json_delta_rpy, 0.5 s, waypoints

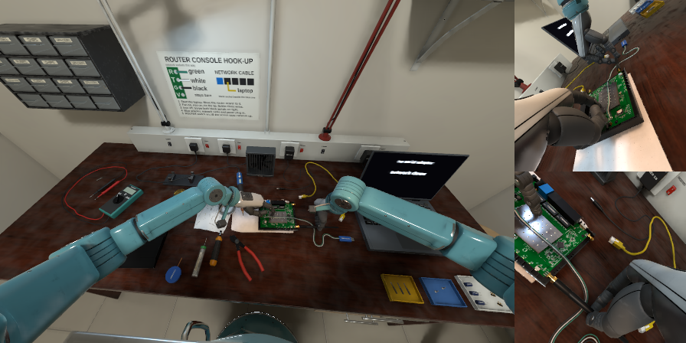R 447 -197 768, -39 -2 -92, 92 2 -39, 0, tips 15 38 124, 16 54 125, 7 44 67. L 481 27 764, 5 -14 -99, -36 92 -15, 0, tips 33 -78 95, 29 -110 121, 5 -40 64. Base. Head 3 47. Camera 155 5 1343, 69 4 -73, 6 -100 0

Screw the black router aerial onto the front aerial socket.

{"right": {"position": {"x": 1.1, "y": 1.6, "z": 1.6}, "rotation": {"roll": -0.1, "pitch": 25.9, "yaw": -0.4}, "thumb": {"thumb_x": 2.8, "thumb_y": 23.5, "thumb_z": -9.8}, "index": {"index_x": 4.9, "index_y": -23.1, "index_z": -10.9}, "middle": {"middle_x": 0.0, "middle_y": 0.1, "middle_z": -4.5}}, "left": {"position": {"x": -0.3, "y": 0.7, "z": -1.1}, "rotation": {"roll": 0.4, "pitch": 0.2, "yaw": 0.5}, "thumb": {"thumb_x": 0.8, "thumb_y": -0.2, "thumb_z": -0.2}, "index": {"index_x": -0.8, "index_y": 3.0, "index_z": 2.2}, "middle": {"middle_x": 0.0, "middle_y": 0.0, "middle_z": -0.1}}, "base": {"forward": 0.1, "left": 0.5, "turn_left": 0.0}, "head": {"pan": -0.1, "tilt": 0.0}}
